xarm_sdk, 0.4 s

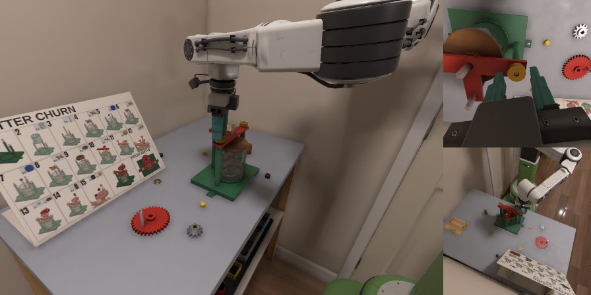R 672 212 209, 0 0 -100, -28 96 0, 40. Base. Camera 359 724 472, 45 -76 -46, -84 -53 6
arm.set_servo_cartesian([671.5, 211.7, 208.7, -179.9, -0.1, -163.6])
arm.set_gripper_position(361)
base.move(0.0, 0.0, 0.0)

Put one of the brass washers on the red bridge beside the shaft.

arm.set_servo_cartesian([701.1, 225.9, 222.3, -180.1, -0.3, -136.0])
arm.set_gripper_position(388)
base.move(0.0, -0.1, 0.0)
